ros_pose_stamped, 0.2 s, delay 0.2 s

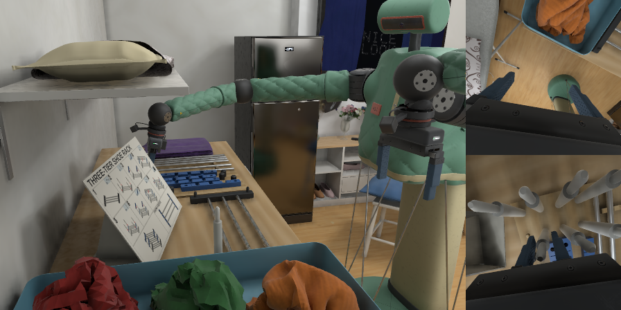R 984 -274 111, 24 -1 -97, -5 -100 0, 32. L 529 562 305, 0 0 -100, 13 -99 0, 110. Base. Camera 1060 1151 590, -27 -92 -30, -96 28 -1
right_pose: {position: {x: 0.9837, y: -0.2737, z: 0.1111}, orientation: {x: 0.992, y: -0.026, z: 0.124, w: 0.001}}
right_gripper: {position: 0.0323}
left_pose: {position: {x: 0.5292, y: 0.5623, z: 0.3053}, orientation: {x: 0.998, y: 0.063, z: -0.001, w: 0.001}}
left_gripper: {position: 0.1100}
base: {forward: 0.0000, left: 0.0000, turn_left: 0.000}

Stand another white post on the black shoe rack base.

right_pose: {position: {x: 0.9841, y: -0.2740, z: 0.1118}, orientation: {x: 0.992, y: -0.026, z: 0.123, w: 0.002}}
right_gripper: {position: 0.0000}
left_pose: {position: {x: 0.5292, y: 0.5622, z: 0.3053}, orientation: {x: 0.998, y: 0.063, z: -0.001, w: 0.001}}
